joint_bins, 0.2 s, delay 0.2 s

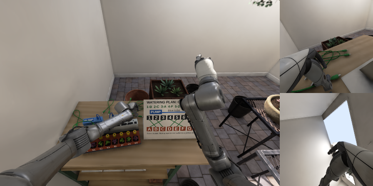R joints 20 18 -14 127 -34 -61 11, 645 -310 527, 76 -51 -41, 58 24 78, 74, tips 9 -10 133, 16 113 134, 6 47 80, -11 43 71. L joints 43 14 -58 54 33 -28 54, 746 17 42, -3 -40 -91, -99 10 -2, 12, tips 16 -31 122, 18 -71 124, 7 -47 80, -11 -43 72. Torso joints 912. Base. Head 0 42. Camera 140 -1 817, 74 0 -67, 0 -100 0

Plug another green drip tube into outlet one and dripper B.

128 128 128 128 128 128 128 181 128 128 128 128 128 128 128 128 128 128 128 128 129 120 125 111 133 139 122 29 128 128 128 128 128 128 128 128 128 128 128 128 128 128 128 128 128 128
